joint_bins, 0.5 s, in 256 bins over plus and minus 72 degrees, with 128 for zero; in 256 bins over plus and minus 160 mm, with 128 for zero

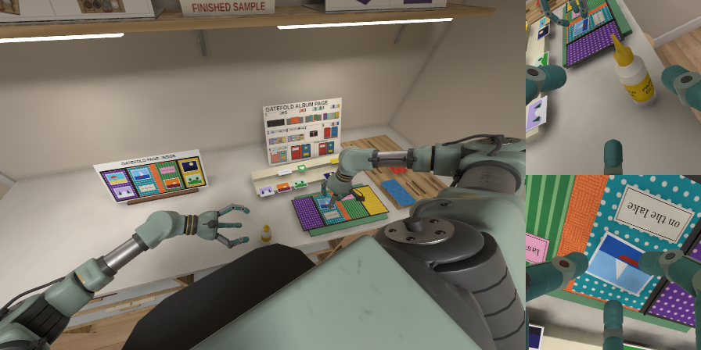R joints 38 84 -71 108 93 -71 -19, 319 -496 50, 1 0 -100, 41 91 0, 48, tips 0 -31 146, 28 16 146, -28 16 146. L joints 48 26 -79 96 126 -49 35, 359 -106 119, -28 -88 -38, -96 28 6, 86, tips 0 51 146, 44 -25 147, -45 -26 147. Torso joints 492. Base. Head -29 49. Camera 94 -40 685, 58 -31 -75, -48 -88 0

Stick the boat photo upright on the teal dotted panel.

128 128 128 128 128 128 128 227 128 92 130 157 145 130 99 145 130 128 128 128 128 128 128 128 155 128 128 128 128 128 128 128 128 128 128 128 128 128 128 128
